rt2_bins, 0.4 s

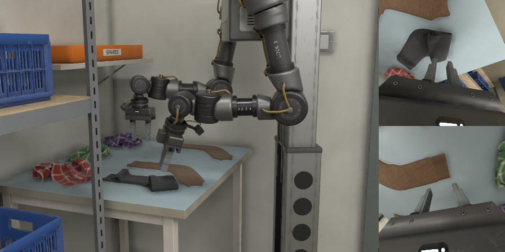R 445 -194 882, 0 0 -100, 93 -37 0, 50. L 334 158 867, 30 -15 -94, -19 96 -21, 24. Base. Camera 239 1485 1236, 1 -98 -18, -100 -1 -1

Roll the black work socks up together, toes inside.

0 125 120 128 128 128 124 139 125 134 128 128 128 132 199 128 128 120
